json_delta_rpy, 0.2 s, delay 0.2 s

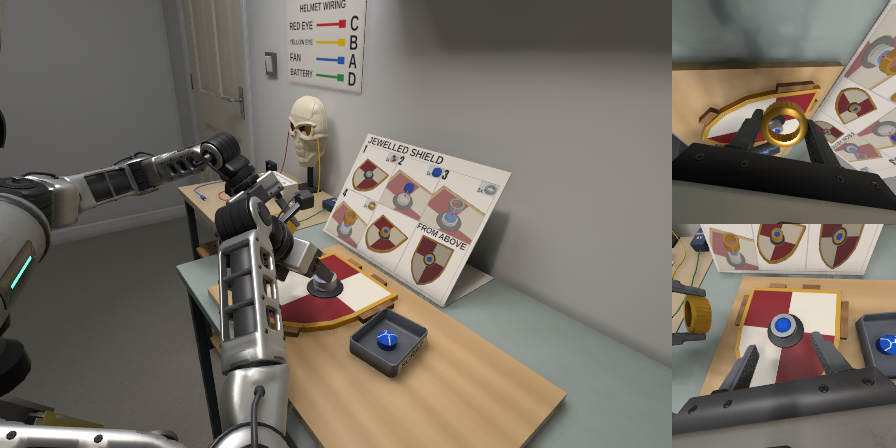R 500 41 108, 58 39 -72, 57 -82 1, 74. L 492 191 114, 50 -32 -81, 87 21 45, 57. Base. Camera 316 -498 471, 36 83 -43, 92 -39 3

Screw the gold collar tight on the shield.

{"right": {"position": {"x": -31.0, "y": -20.9, "z": 8.3}, "rotation": {"roll": 0.1, "pitch": -0.4, "yaw": 0.0}, "grip": 0.98}, "left": {"position": {"x": 11.5, "y": -25.5, "z": -2.2}, "rotation": {"roll": 4.0, "pitch": 6.6, "yaw": 0.1}, "grip": 0.43}}
